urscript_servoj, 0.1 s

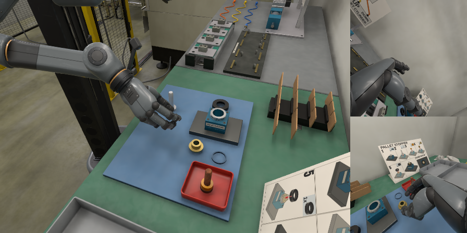R joints -50 38 5 130 -13 -36 119, 384 -443 990, 65 26 -72, 37 -93 0, 28, tips 17 24 123, 25 69 125, 6 69 125, -13 40 67. L joints -29 64 -11 120 4 38 137, 423 214 1155, 4 -99 17, -100 -4 0, 96, tips 17 13 122, 29 -106 124, 6 -107 125, -18 -107 121. Torso joints 780. Base. Camera 445 -858 1379, -9 72 -69, 99 10 -3
servoj([-0.8675, 0.6559, 0.0813, 2.2693, -0.2230, -0.6341, 2.0688]) # right
rq_move(180) # right
set_thumb([0.017, 0.024, 0.123]) # right
set_index([0.025, 0.069, 0.125]) # right
set_middle([0.006, 0.069, 0.125]) # right
set_ring([-0.013, 0.040, 0.067]) # right
servoj([-0.5078, 1.1137, -0.1956, 2.0986, 0.0776, 0.6559, 2.3911]) # left
rq_move(0) # left
set_thumb([0.017, 0.013, 0.122]) # left
set_index([0.029, -0.106, 0.124]) # left
set_middle([0.006, -0.107, 0.125]) # left
set_ring([-0.018, -0.107, 0.121]) # left
set_torso([0.780])
set_base([0.000, 0.000, 0.0000])

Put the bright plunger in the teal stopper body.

servoj([-0.9927, 0.6300, 0.0474, 2.3430, -0.2676, -0.5088, 2.0065]) # right
rq_move(181) # right
set_index([0.026, 0.068, 0.125]) # right
set_base([0.000, 0.000, -0.0001])
